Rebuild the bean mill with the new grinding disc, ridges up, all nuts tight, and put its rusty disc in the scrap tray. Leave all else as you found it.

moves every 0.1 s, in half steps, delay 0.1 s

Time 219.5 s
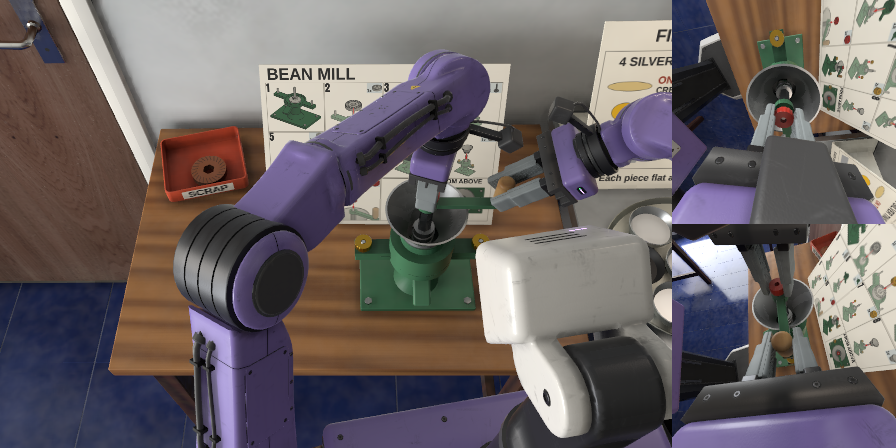C557 R550679380423564501502500600026e649631319 L527681381500600500534500594027e475612316

hold
L500504500500550500500
L500504500500600500500e459522532
L500504500500638500500
L498504502498650500500
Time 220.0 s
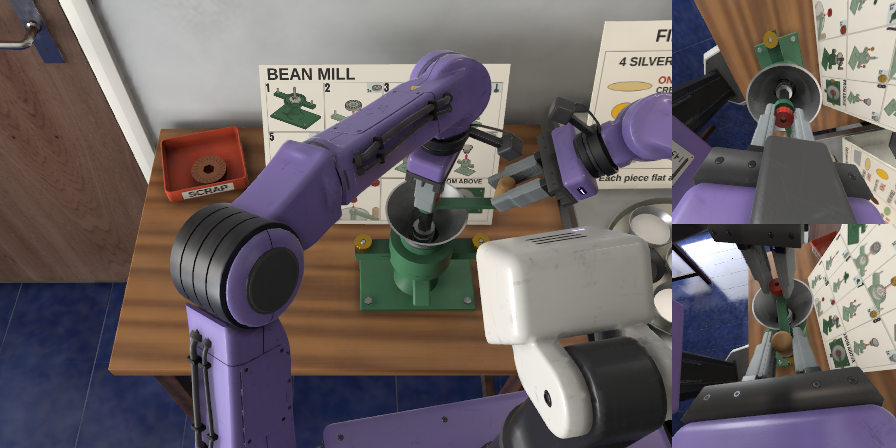C557 R550679380423564501502500600026e649631319 L527681381499600501563500578027e470615320

L498504500498654500500e448544546
L500504500500654500500
L498504500500654500500e456554548
L498504500500654500500
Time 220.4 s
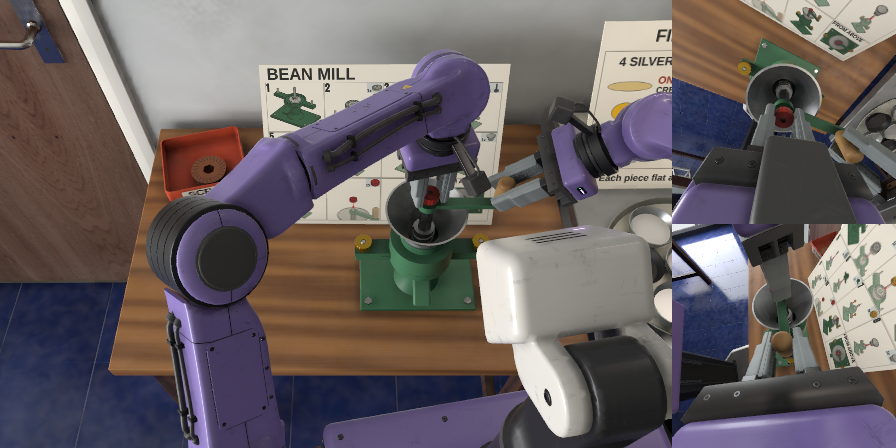C557 R550679380423564501502500600026e649631319 L527681381500600501600500500027e462622327

L498504500500654500500e467560545
L498504500500654502500
L498504500500654502500e477562541
L498504502500654502500
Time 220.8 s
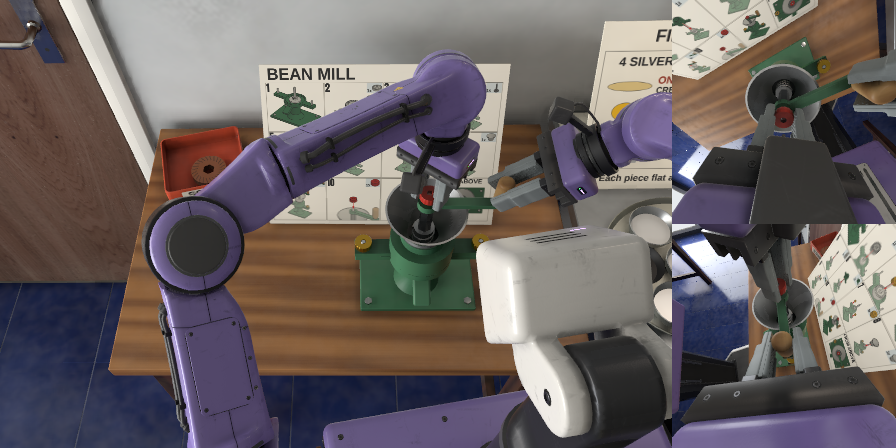C557 R550679380423564501502500600026e649631319 L528681381500600501562500422027e457631334

L498504502500654502500e486568538
L498504502500654500500
L498504502500654500500
L498504502500654500500e499566530
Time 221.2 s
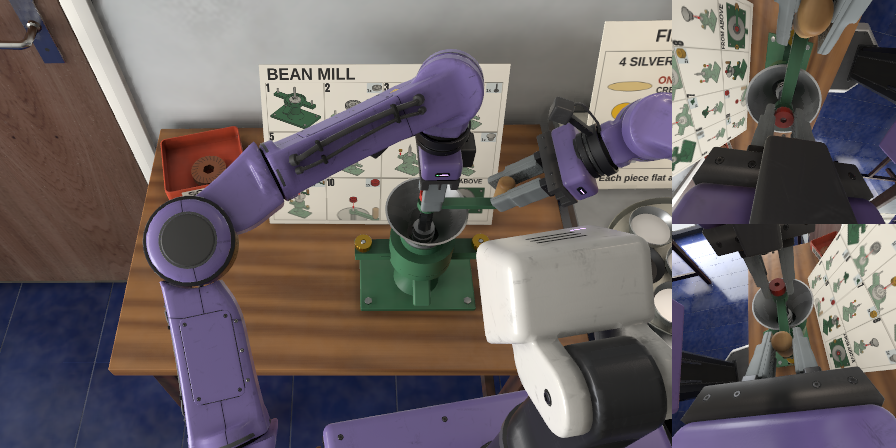C557 R550679380423564501502500600026e649631319 L528681381500600500478500403027e456641340

L498504502502654500500
L498504502502654500500e504572527
L498504502502654500500
L498504502502654500500e506544515
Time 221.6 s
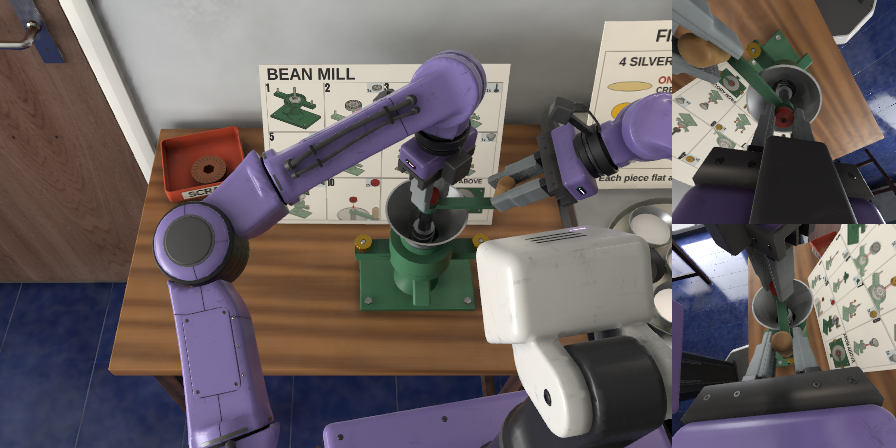C557 R550679380423564501502500600026e649631319 L527681381500600500410500457027e456652344

L498504502500654500500e503522507
L498504502500654500500e500508502
L498504502500654500500e502506502
L498504502500654500500e498504500
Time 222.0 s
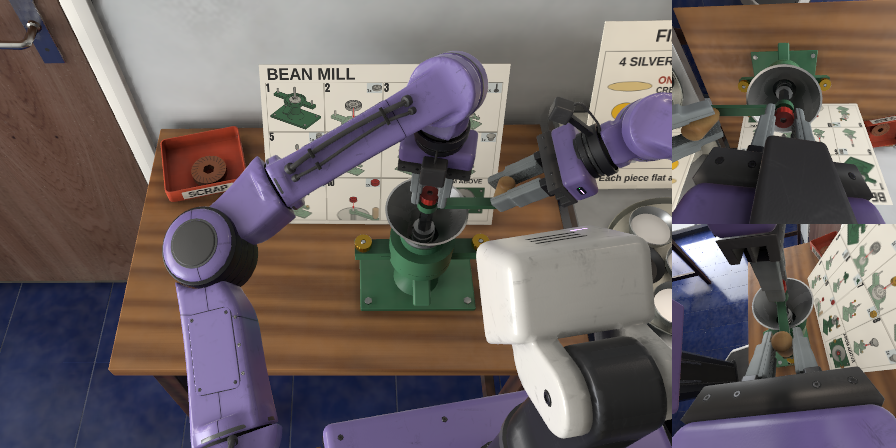C557 R550679380423564502502500600026e649631319 L527681381500600500410500544027e457655345

L500504502500654500500e498502500
L500504502500654500500e502512502
L500504502500654500500
L500504502500646500500
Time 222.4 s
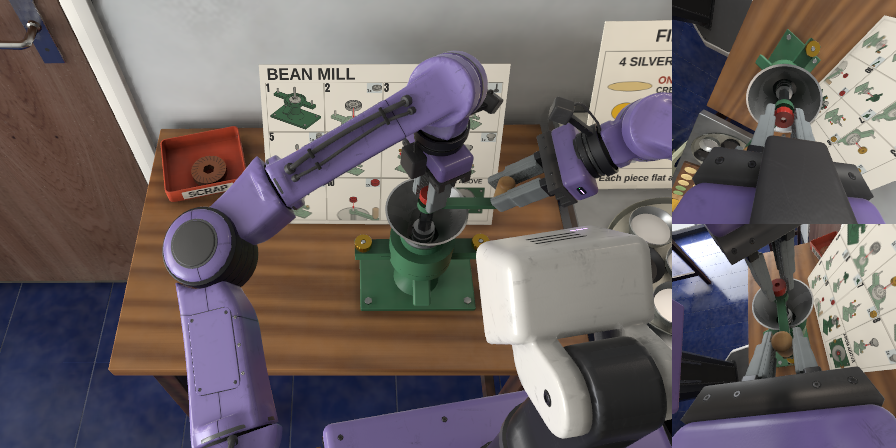C557 R550679380423564501502500600026e649631319 L527681381500600500478500598027e457656345

L500504502500604500500
L500504502500556500500
hold
hold
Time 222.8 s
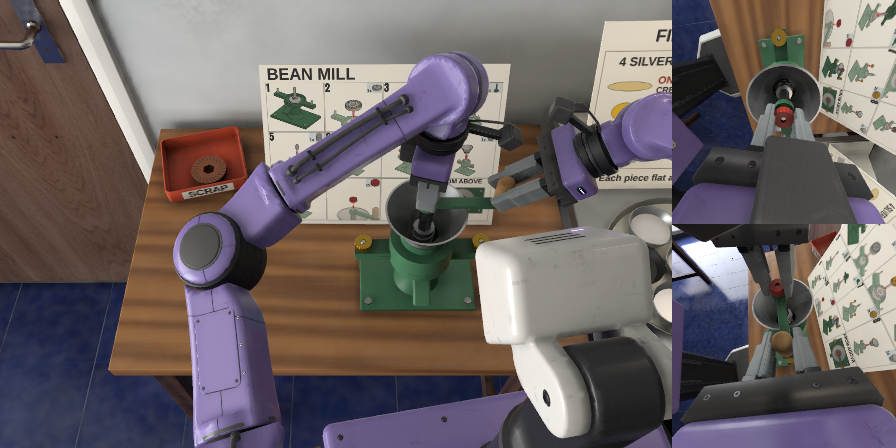C557 R550679380423564501502500600026e649631319 L527681381500600500533500594027e459660347

hold
L500500502
hold
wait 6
R498502500 L500500500500492500510
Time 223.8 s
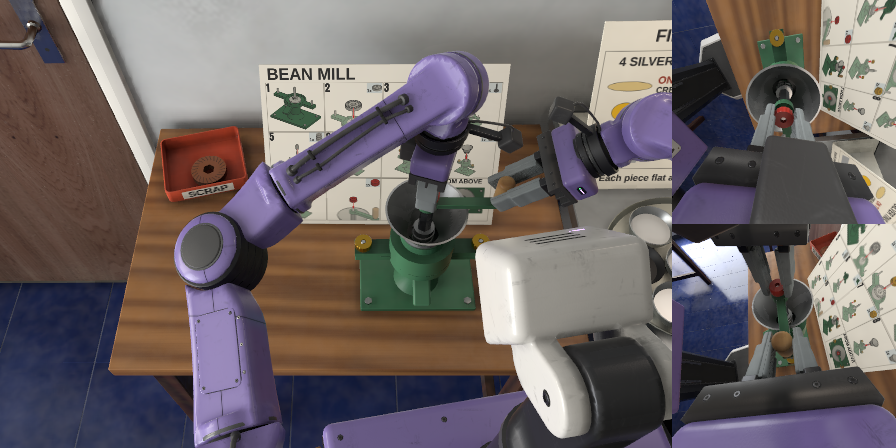C557 R550679380423564501502500600026e649631319 L527681381500600500534500594027e459660347

L500502500500450500507
L498504500502402500500
L498504500502366500500e484452485
L498502500500352498500
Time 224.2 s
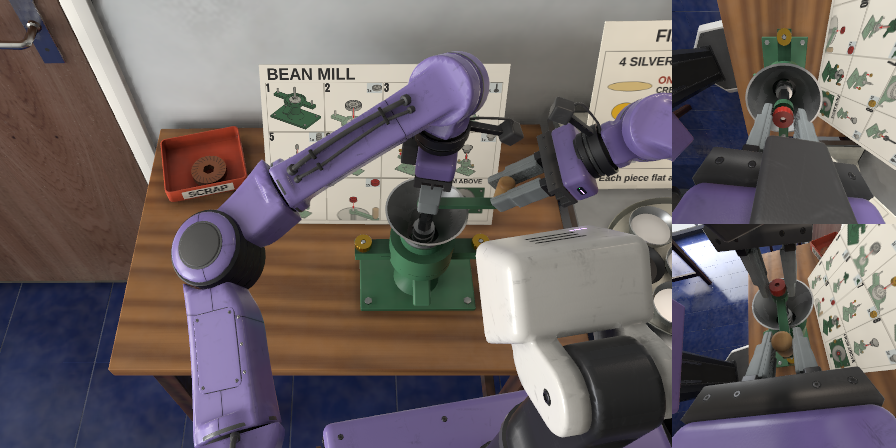C557 R550679380423564501502500600026e649631319 L527681381500600500501500600034e457655345

L500500500500350498500
L498498502500348498500e490436474
L498498500500348500500
L498498500500348500500e500440472
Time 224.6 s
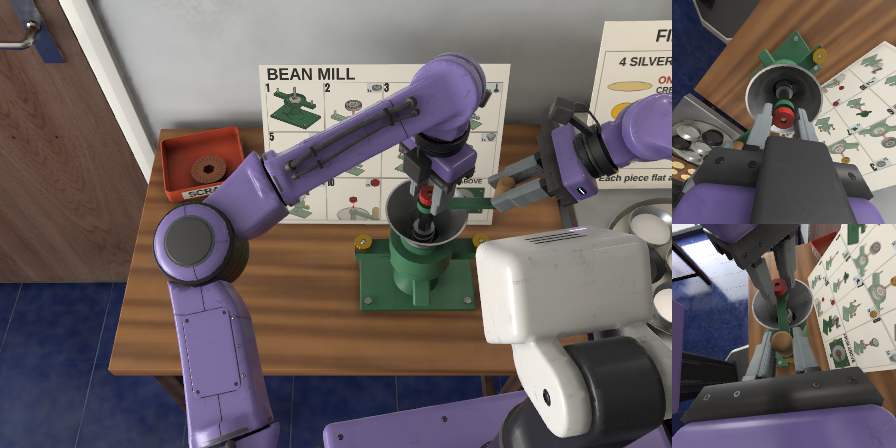C557 R550679380423564501502500600026e649631319 L527682381500600500423500564034e455645341

L498500500500348500500
L498500502500348498500
L500500502500348498500e511442467
L500498500500348500500
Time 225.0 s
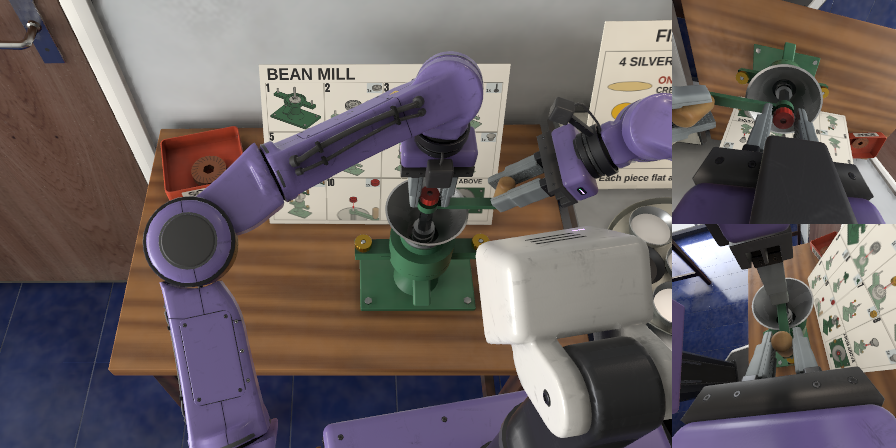C557 R550679380423564501502500600026e649631319 L527682381500600500402500479034e457634335

L500498500500350500500e522446465
L498498500500348500500
L498500500500348500500
L498500500500348500500e533450461
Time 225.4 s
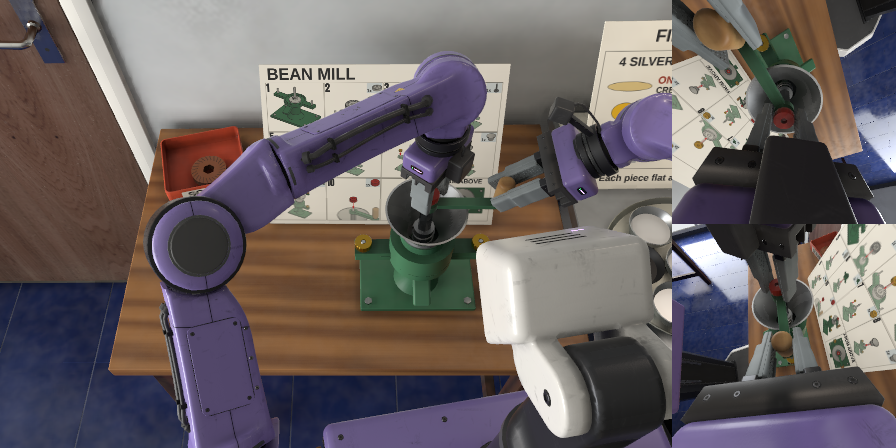C557 R550679380423564501502500600026e649631319 L527681381500600500455500411034e461624329

L498500500500348500500
L498498502500348498500
L498498502500348498500
L498498500500348500500e549464457
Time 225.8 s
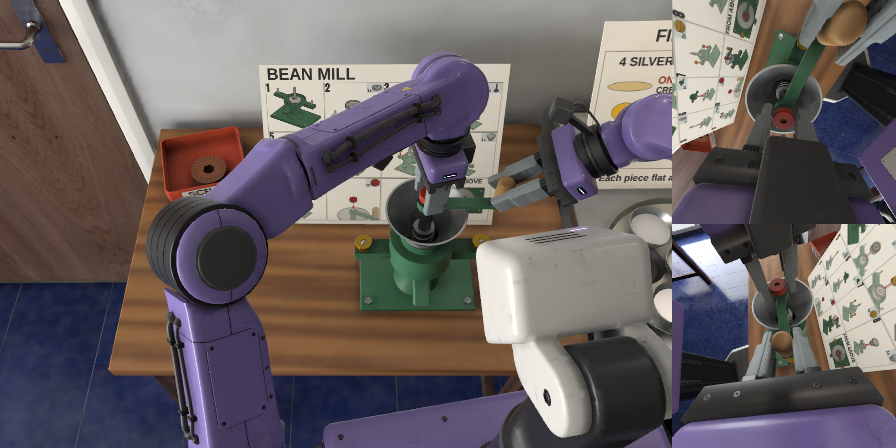C557 R550679380423564501502500600026e649631319 L527682381500600500542500409034e468616322

L500500500500348500500
L500500500500348500500
L498500502500350498500
L498498500500366498466e543484470
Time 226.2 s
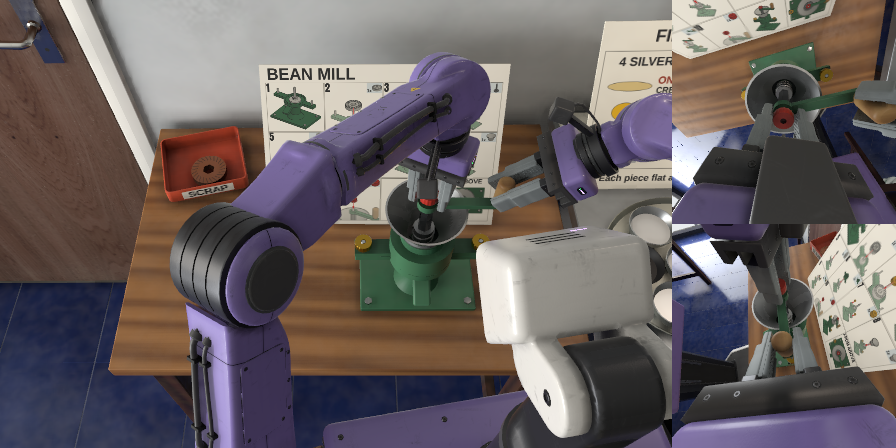C557 R550679380423564501502500600026e649631319 L527682381500600500599500488034e478611314

L498500500500448500500
L498500500500544500500
L498500500500616500500e448520536
L498500500500644500500
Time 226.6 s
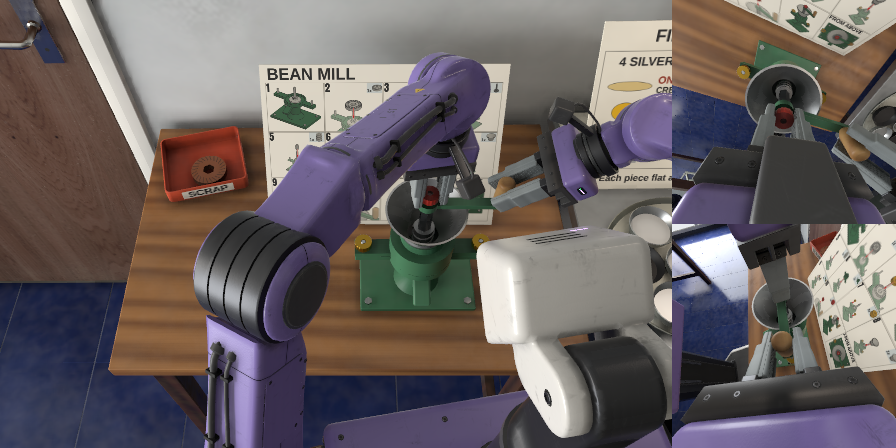C557 R550679380423564501502500600026e649631319 L527681381500600500600500498026e477612315

L498500500500652500500
L498500500500652500500
L498500500500652500500e448542546
L498500500500652502500
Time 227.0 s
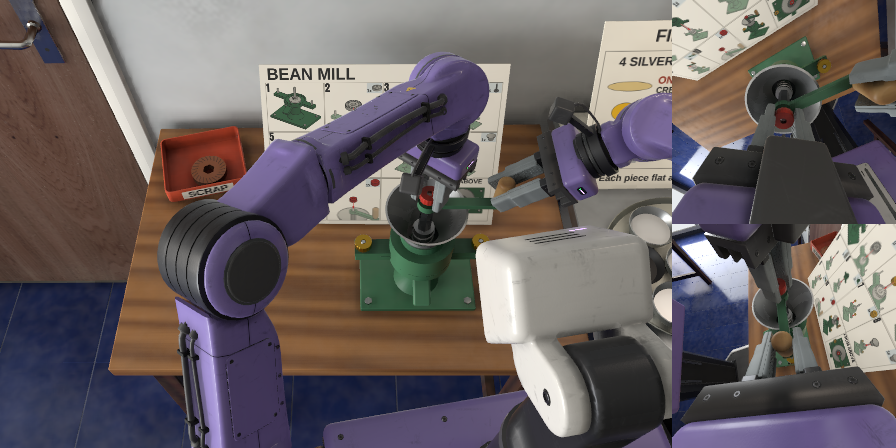C557 R550679380423564501502500600026e649631319 L528681381501600500562500421026e467617323

L498500502500652502500
L498500502500652500500e461552544
L498500502500652500500
L498500502502652500500
